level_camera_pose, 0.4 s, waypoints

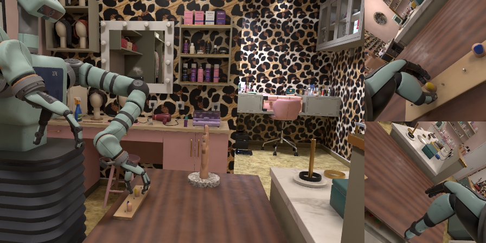R -272 152 629, 0 100 0, 99 0 -12, 81, tips 13 -10 103, 18 89 104, 3 90 105. L -150 410 988, 7 100 1, -100 7 -6, 30, tips 12 -18 104, 20 -60 105, 5 -61 105. Base. Camera 443, 0 15 99, 100 -3 0
R432538407500600500599500488081t500500500i500500500m500500500 L463602497507600501400507494030t500500500i500500500m500500500 B500500500

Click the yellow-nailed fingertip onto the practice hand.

L462603497507600501400507494025t500497500i500504500m500503500
